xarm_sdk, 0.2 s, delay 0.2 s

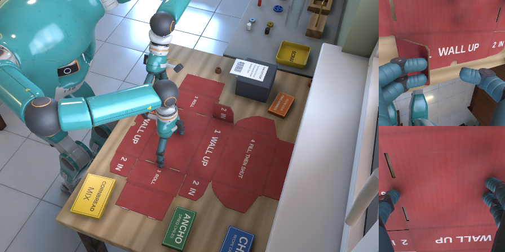R 589 -79 17, 1 1 -100, -19 98 1, 117, tips 0 -68 145, 12 66 146, -12 66 147. L 456 18 73, 8 -44 -89, 17 -88 45, 40, tips 0 31 130, 12 -26 130, -12 -27 130. Base. Camera 1023 -648 1000, -34 53 -78, 84 54 0
right.set_servo_cartesian([588.6, -78.7, 17.4, 179.5, 0.7, -169.0])
right.set_gripper_position(789)
right.move_thumb(0.0, -68.2, 144.7)
right.move_index(11.5, 66.2, 146.4)
right.move_middle(-11.5, 65.7, 146.7)
left.set_servo_cartesian([456.3, 18.0, 72.6, 153.1, 0.1, 10.8])
left.set_gripper_position(267)
left.move_thumb(0.0, 30.6, 129.6)
left.move_index(11.5, -25.5, 129.9)
left.move_middle(-11.5, -26.6, 130.4)
base.move(0.0, 0.0, 0.0)

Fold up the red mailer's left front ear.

right.set_servo_cartesian([588.2, -80.4, 0.2, 179.7, 0.0, -169.2])
right.set_gripper_position(765)
right.move_thumb(0.0, -65.6, 145.8)
right.move_index(11.5, 65.5, 147.1)
right.move_middle(-11.5, 64.2, 146.8)
left.set_servo_cartesian([465.3, -17.5, 37.3, 152.8, 0.1, 10.8])
left.set_gripper_position(298)
left.move_thumb(0.0, 31.4, 129.5)
left.move_index(11.5, -31.9, 132.0)
left.move_middle(-11.5, -29.5, 131.2)
base.move(0.0, 0.2, 0.0)
